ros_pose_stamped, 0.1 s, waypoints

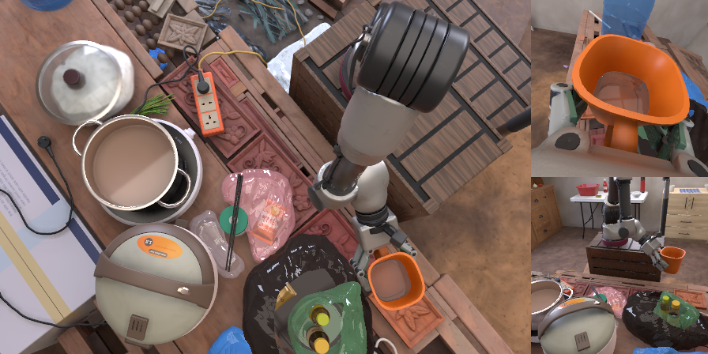R 554 279 231, 25 78 -57, 95 -31 0, 91. Camera 730 100 1308, -9 -13 -99, -78 62 -1
pose: {position: {x: 0.5537, y: 0.2788, z: 0.2305}, orientation: {x: -0.719, y: -0.520, z: -0.373, w: 0.272}}
gripper: {position: 0.0907}

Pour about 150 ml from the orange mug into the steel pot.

pose: {position: {x: 0.6038, y: 0.2134, z: 0.2505}, orientation: {x: -0.714, y: -0.527, z: -0.369, w: 0.275}}
gripper: {position: 0.0812}
